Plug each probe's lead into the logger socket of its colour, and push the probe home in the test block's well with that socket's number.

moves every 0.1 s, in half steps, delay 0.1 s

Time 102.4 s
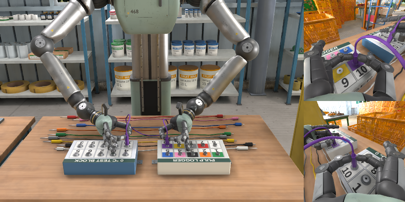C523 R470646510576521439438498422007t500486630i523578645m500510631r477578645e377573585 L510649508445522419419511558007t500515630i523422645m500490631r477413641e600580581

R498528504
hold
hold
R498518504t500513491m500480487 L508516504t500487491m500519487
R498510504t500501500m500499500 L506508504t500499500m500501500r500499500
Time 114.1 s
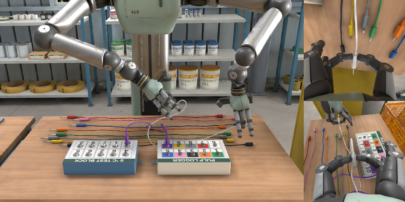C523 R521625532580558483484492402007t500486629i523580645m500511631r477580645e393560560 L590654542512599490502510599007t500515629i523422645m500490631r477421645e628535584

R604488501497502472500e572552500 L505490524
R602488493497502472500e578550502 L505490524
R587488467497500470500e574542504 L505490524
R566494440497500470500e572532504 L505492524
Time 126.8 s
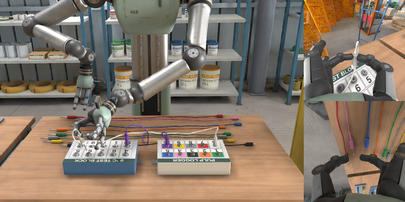C523 R413647597488599490498490401024t500478629i523602629m500520630r477602629e355558629 L432633489447528420417501555007t500515629i523424645m500490631r477424645e541584563

hold
hold
hold
L502502510
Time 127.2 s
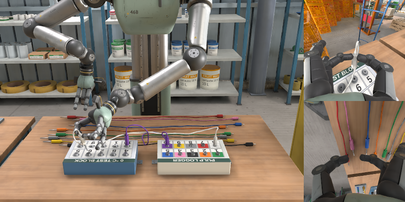C523 R414647597488599490498490401024t500478629i523602629m500520630r477602629e355560629 L433633488447528420417501555007t500515629i523424645m500490631r477424645e541584563

L502508514
L502510512
L500508508
L500508504
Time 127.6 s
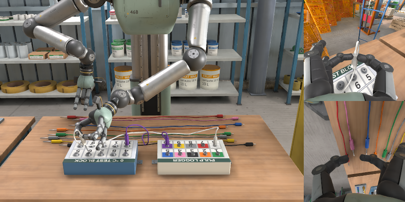C523 R414647597488599490498490401024t500478629i523602629m500520630r477602629e355560629 L433634490447528420417501555007t500515629i523424645m500490631r477424645e541585564

L502506500
L502506500
L502506502
L504506508
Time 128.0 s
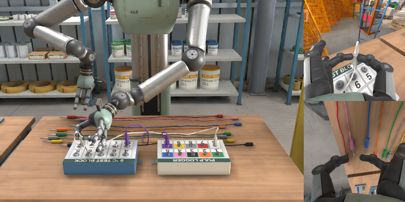C523 R414647597488599490498490401024t500478629i523602629m500520630r477602629e355560629 L433636490447528420417501555007t500515629i523424645m500490631r477424645e540586565

L510506514502500500500
L519508521512500492500
L523512529521500483500t500487491i500499500m500522483r500499500e536492485
L519512521516500486500t500484490m500526480
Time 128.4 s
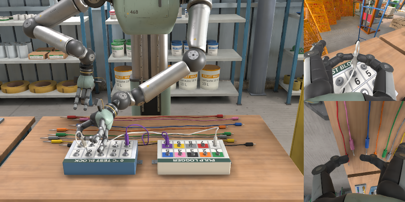C523 R414647597488599490498490401024t500478629i523602629m500520630r477602629e355560629 L434637492448532421417501555007t500515629i523424645m500490631r477424645e542587565

L510502508t500484489m500525480
L504498504
Lt500481486m500528476
Lt500479484m500530473
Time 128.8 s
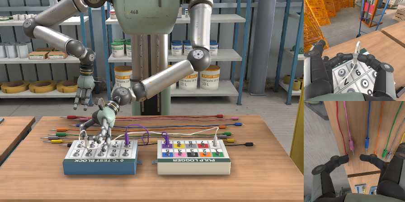C523 R414647597488599490498490401024t500478629i523602629m500520630r477602629e355560629 L436639495450540423417502555008t500516630i523422645m500490631r477423645e546586564

Lt500477482m500533469
Lt500476481m500534468
hold
hold
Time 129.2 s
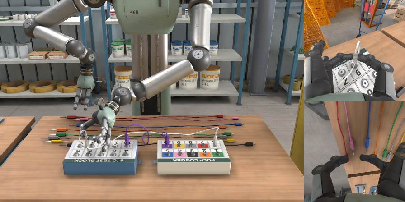C523 R414647597488599490498490401024t500478629i523602629m500520630r477602629e355560629 L436639495450540423417502555008t500515630i523423645m500490631r477423645e546586564

hold
hold
L504500504
L504508504
L504518502
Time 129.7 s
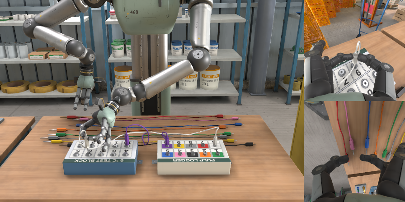C523 R414647597488599490498490401024t500478629i523602629m500520630r477602629e355560629 L436639495450540423417502555008t500516631i523423645m500490631r477423645e546586564

L504526502
L504530502
L506534506502500498500
R502500500 L506536506
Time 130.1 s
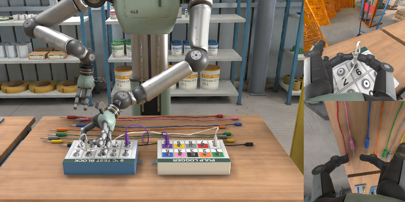C523 R414647597488599490498490401024t500478629i523602629m500520630r477602629e355560629 L436643495450539423417502555008t500515630i523423645m500490631r477423645e544587565

L506530504
L506530508e490502504
hold
hold
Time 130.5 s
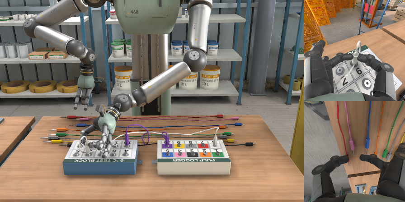C523 R414647597488599490498490401024t500478629i523602629m500520630r477602629e355560629 L436645495449538423417501555008t500515630i523423645m500490631r477423645e542588567

hold
L506518504t500487491m500520487
L504508504t500500501m500501500
L504504504t500501500
L502500502t500501500m500499500
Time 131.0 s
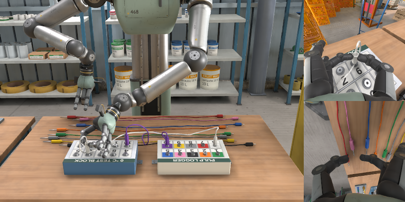C523 R414647597488599490498490401024t500478629i523602629m500520630r477602629e355560629 L436646495450540423417501555008t500516630i523423645m500490631r477423645e542587566

L500492500t500501500
Lt500502500m500499500
Lt500505500i500498499m500495500r500498499
L502496502t500508499i500488494m500490499r500488494
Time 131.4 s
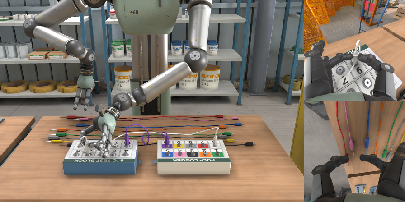C523 R414647597488599490498490401024t500478629i523602629m500520630r477602629e355560629 L436646495450541423417502555011t500517630i523423645m500488631r477423645e543587566

Lt500506498i500486492r500483491
Lt500502499i500486492m500495500r500486492
Lt500494499i500484488m500503500r500485489
L500500500t500492500i500488491m500505500
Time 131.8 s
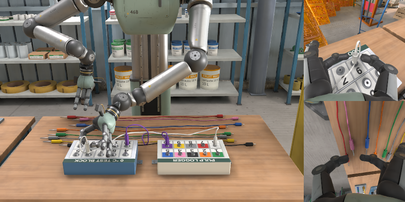C523 R414647597488599490498490401024t500478629i523602629m500520630r477602629e355560629 L436645495450540423417502555026t500523629i523409638m500479631r477408637e543587566

L500502498m500505500
L500502500m500505500
Lt500502500m500505500
Lt500503500m500505500
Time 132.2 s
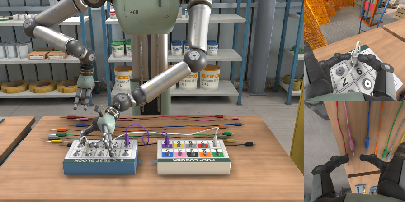C523 R414647597488599490498490401024t500478629i523602629m500520630r477602629e355560629 L436646494450540423417502555014t500517629i523397629m500485631r477398630e542587566

Lt500501500m500501500
Lt500492495i500502502m500512492r500501501
Lt500486491i500506505m500520485r500505504
Lt500490494i500507506m500514491r500508506
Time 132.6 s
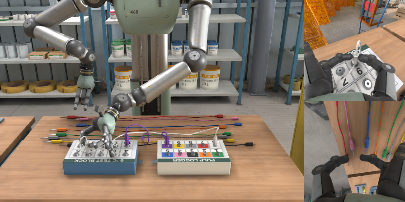C523 R414647597488599490498490401024t500478629i523602629m500520630r477602629e355560629 L436646494450540423417502555010t500517629i523398629m500489630r477398630e542587566

L500498502t500488494i500506505m500516491
Li500506505r500506505
Lt500489494i500506505r500507504
Li500506504r500507504
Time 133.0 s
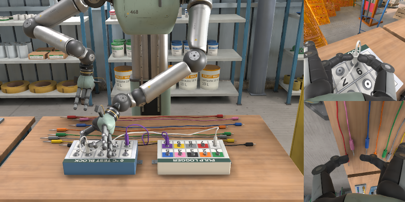C523 R414647597488599490498490401024t500478629i523602629m500520630r477602629e355560629 L436646494450540423417502555009t500516628i523404635m500489629r477405635e542587566

Lr500507504
Lr500507504
Lr500507504
Li500497498r500507504
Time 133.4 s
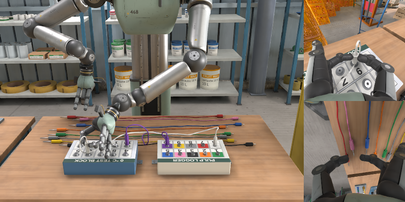C523 R414647597488599490498490401024t500478629i523602629m500520630r477602629e355560629 L436646494450540423417502555009t500516629i523414642m500489630r477414641e542587566

hold
L502496502
L502492502
L500486502
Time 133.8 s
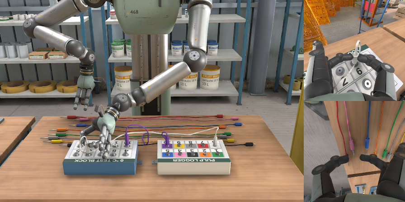C523 R414647597488599490498490401024t500478629i523602629m500520630r477602629e355560629 L436646494450540423417502555009t500516629i523415642m500489630r477421645e542587566

L500478502t500488493m500518489
L500474502500504500500t500486491m500521486
L502474502500510502500t500484489m500524482e519484481
L502478500500518502500t500483488m500526480
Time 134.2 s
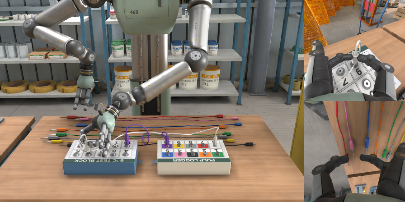C523 R414647597488599490498490401024t500478629i523602629m500520630r477602629e355560629 L436644494450541424417502556009t500516629i523415642m500489631r477421645e544587565

L502484500500528500500t500480487i500496497m500528478
L504494502500536498500t500480486m500529477r500499499
L506502502502538498500i500495497
L506510502502538498500t500482488i500496497m500527480r500500499e523472473
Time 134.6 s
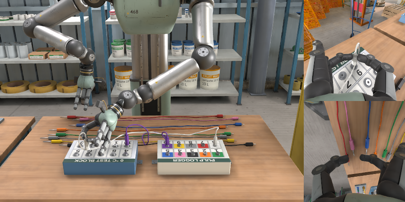C523 R414647597488599490498490401024t500478629i523602629m500520630r477602629e355560629 L435640494436539434429502571007t500515629i523415643m500490630r477421645e551582561

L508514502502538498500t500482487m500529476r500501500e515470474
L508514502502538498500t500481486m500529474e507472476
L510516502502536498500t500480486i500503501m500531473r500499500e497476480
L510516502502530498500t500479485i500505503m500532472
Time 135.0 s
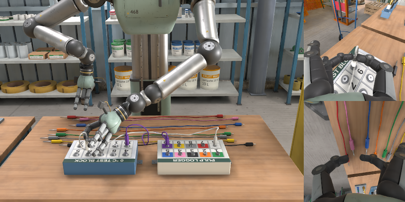C523 R414647597488599490498490401024t500478629i523602629m500520630r477602629e355560629 L435639495420540455452502587004t500513628i523412640m500491631r477422644e555576555

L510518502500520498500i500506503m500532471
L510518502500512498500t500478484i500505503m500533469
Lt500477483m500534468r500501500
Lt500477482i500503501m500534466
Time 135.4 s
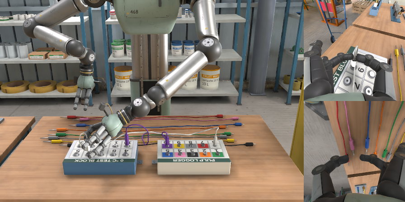C523 R414647597488599490498490401024t500478629i523602629m500520630r477602629e355560629 L434640495413539469467502594003t500512628i523418643m500491632r477421644e554573552

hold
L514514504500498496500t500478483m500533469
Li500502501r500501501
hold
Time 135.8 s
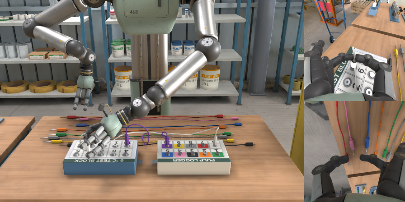C523 R414647597488599490498490401024t500478629i523602629m500520630r477602629e355560629 L434640495413540470468502595000t500510628i523421644m500494630r477422644e553573552

L514510504t500481485i500499499m500530473r500498499
L512506502t500492494i500488494m500515488r500488494
L510502502t500507501i500486492m500495498r500482490
L510500502t500512501i500482489m500487500
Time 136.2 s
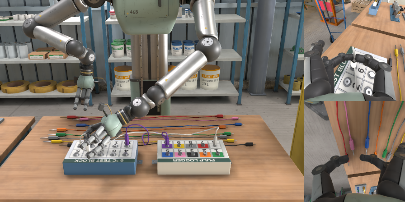C523 R414647597488599490498490401024t500478629i523602629m500520630r477602629e355560629 L434640495414540469467502595000t500510628i523421644m500494630r477421644e553573552

L508498502500496500500t500512501i500487491m500485500r500489492
L506498502500492500500i500490492r500494495
L502500502498484500500t500503500m500496501r500495496
L500500504498474500500i500497497r500496496
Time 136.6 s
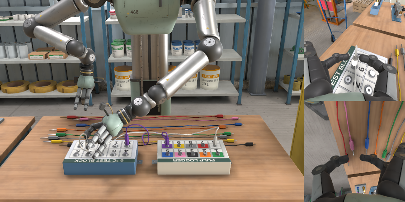C523 R414647597488599490498490401024t500478629i523602629m500520630r477602629e355560629 L435640495415541467465501594024t500521629i523400632m500480630r477402633e555573552

L500502504500466500500i500497497m500501500e497524518
L500502504500462500500i500496496r500496496
L500508504500460500500r500498498
L500516504500460500500i500497498
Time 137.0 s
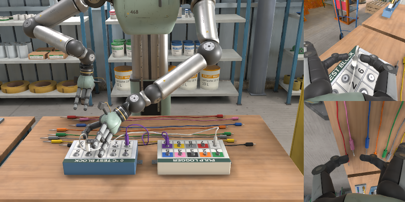C523 R414647597488599490498490401024t500478629i523602629m500520630r477602629e355560629 L435640494425541449444502583025t500522629i523400632m500479631r477401633e554578556

L500520502498466500500
L500522502498474500500e461522523
L502518502500484500500r500498498
L502512502500492500500
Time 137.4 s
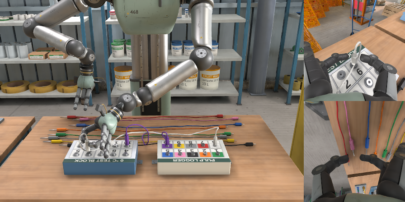C523 R414647597488599490498490401024t500478629i523602629m500520630r477602629e355560629 L435645494440541432426502567025t500522629i523398630m500479631r477403634e547585563

hold
hold
hold
L504498504t500498500m500502500r500493494
